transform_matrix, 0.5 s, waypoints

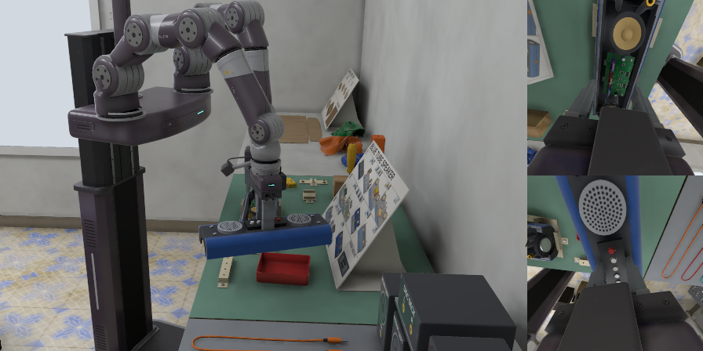R 510 -261 174, -1 1 -100, 64 -77 -1, 38. L 365 49 128, 0 1 -100, -94 -33 0, 66. Base. Camera 966 -1343 697, -37 87 -33, 92 40 1
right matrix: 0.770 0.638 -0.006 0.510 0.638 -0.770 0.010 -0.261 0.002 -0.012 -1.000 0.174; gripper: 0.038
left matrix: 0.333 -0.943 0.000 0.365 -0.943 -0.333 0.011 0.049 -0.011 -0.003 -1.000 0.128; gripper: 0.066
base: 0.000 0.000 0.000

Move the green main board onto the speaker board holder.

right matrix: 0.936 0.351 -0.004 0.551 0.351 -0.936 0.003 -0.344 -0.002 -0.004 -1.000 0.139; gripper: 0.028
left matrix: 0.335 -0.942 -0.001 0.367 -0.942 -0.335 0.004 0.045 -0.004 -0.001 -1.000 0.122
